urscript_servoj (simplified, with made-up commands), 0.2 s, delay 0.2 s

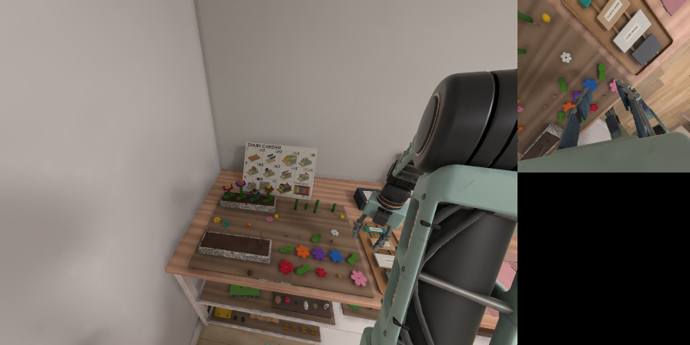R joints -2 22 -23 112 11 49 0, 445 -129 175, -1 1 -100, -46 -89 0, 56. Torso joints 387. Base. Camera 5 156 720, 79 19 -58, 24 -97 0
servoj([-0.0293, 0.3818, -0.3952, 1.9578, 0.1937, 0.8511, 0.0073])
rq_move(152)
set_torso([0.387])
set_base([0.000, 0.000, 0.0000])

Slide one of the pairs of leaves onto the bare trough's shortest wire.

servoj([0.0010, 0.5620, -0.3701, 1.9859, 0.3203, 0.6554, 0.1114])
rq_move(194)
